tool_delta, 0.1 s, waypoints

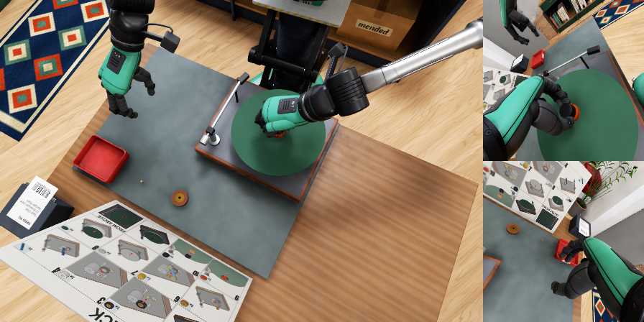R -267 552 323, -1 100 0, -61 0 -79, 49, tips 15 15 124, 24 79 125, 6 79 125, -10 40 66, -21 39 60. L 46 607 281, -2 100 0, 98 2 -19, 25, tips 15 -22 124, 24 -61 126, 6 -63 125, -10 -40 62, -21 -39 56. Base. Camera 1588, -6 95 30, 100 6 0

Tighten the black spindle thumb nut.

R500500500500500500501t500499500i500501500m500500500r500500500l500500500 L500501502499500593485t501486497i498510497m500508497r500500496l500500498 B500501500
